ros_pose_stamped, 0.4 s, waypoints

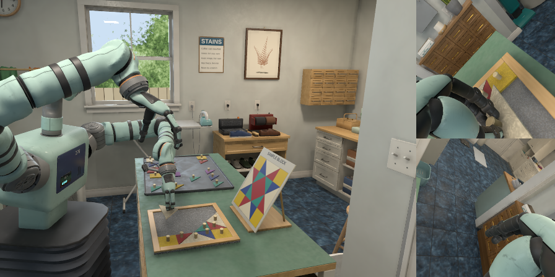R 499 -310 1286, 0 0 -100, 94 -34 0, 81, tips 13 -10 103, 18 89 104, 3 90 105. L 448 8 966, 3 -2 -100, -42 91 -3, 6, tips 13 -29 105, 20 -49 105, 5 -47 105. Base. Camera 658 -953 1447, -7 97 -23, 100 8 1
right_pose: {position: {x: 0.4988, y: -0.3099, z: 1.2858}, orientation: {x: -0.820, y: -0.573, z: -0.002, w: 0.001}}
right_gripper: {position: 0.0806}
right_thumb: {thumb_x: 0.0126, thumb_y: -0.0104, thumb_z: 0.1033}
right_index: {index_x: 0.0178, index_y: 0.0890, index_z: 0.1043}
right_middle: {middle_x: 0.0034, middle_y: 0.0896, middle_z: 0.1053}
left_pose: {position: {x: 0.4483, y: 0.0077, z: 0.9658}, orientation: {x: -0.217, y: 0.976, z: -0.015, w: 0.013}}
left_gripper: {position: 0.0061}
left_thumb: {thumb_x: 0.0128, thumb_y: -0.0293, thumb_z: 0.1047}
left_index: {index_x: 0.0202, index_y: -0.0489, index_z: 0.1051}
left_middle: {middle_x: 0.0049, middle_y: -0.0470, middle_z: 0.1048}
base: {forward: 0.0000, left: 0.0000, turn_left: 0.000}

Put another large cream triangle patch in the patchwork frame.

right_pose: {position: {x: 0.4988, y: -0.3099, z: 1.2858}, orientation: {x: -0.817, y: -0.576, z: -0.002, w: 0.000}}
right_thumb: {thumb_x: 0.0126, thumb_y: -0.0103, thumb_z: 0.1033}
left_pose: {position: {x: 0.4369, y: -0.0253, z: 0.9478}, orientation: {x: -0.174, y: 0.984, z: -0.019, w: 0.013}}
left_gripper: {position: 0.0043}
left_thumb: {thumb_x: 0.0125, thumb_y: -0.0312, thumb_z: 0.1048}
left_index: {index_x: 0.0199, index_y: -0.0485, index_z: 0.1047}
left_middle: {middle_x: 0.0058, middle_y: -0.0472, middle_z: 0.1055}
base: {forward: 0.0001, left: 0.0000, turn_left: 0.000}
